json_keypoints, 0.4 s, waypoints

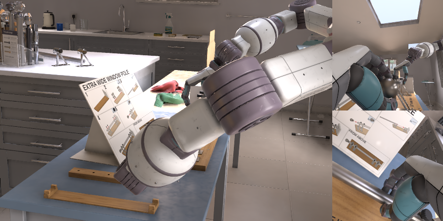R 683 -208 112, 0 0 -100, 98 21 0, 22, tips 21 37 153, 34 79 154, 9 79 154. L 593 235 105, -14 -92 -38, -47 40 -79, 43, tips 22 -26 153, 34 -89 155, 9 -89 155. Base. Camera 93 1378 533, 40 -88 -26, -91 -42 3
{"right": {"points": [683.5, -208.4, 231.7, 662.8, -212.4, 111.8, 703.5, -203.8, 111.7], "thumb": [20.6, 37.0, 152.5], "index": [33.9, 79.3, 154.2], "middle": [9.0, 79.0, 153.9]}, "left": {"points": [609.1, 344.8, 150.7, 577.9, 247.5, 80.5, 607.3, 222.6, 129.9], "thumb": [21.7, -25.7, 153.2], "index": [33.7, -88.7, 154.7], "middle": [9.0, -88.8, 155.0]}, "base": [0.0, 0.0, 0.000]}

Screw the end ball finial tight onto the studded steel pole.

{"right": {"points": [684.7, -212.1, 231.4, 671.2, -214.9, 111.4, 697.6, -209.6, 111.4], "thumb": [20.3, 61.2, 144.4], "index": [32.3, 69.5, 151.3], "middle": [7.9, 64.8, 147.8]}, "left": {"points": [561.3, 334.5, 164.4, 596.1, 246.9, 86.5, 584.5, 221.1, 124.9], "thumb": [22.5, -35.7, 151.9], "index": [32.9, -82.8, 153.7], "middle": [9.0, -83.6, 152.8]}, "base": [0.0, 0.1, 0.000]}
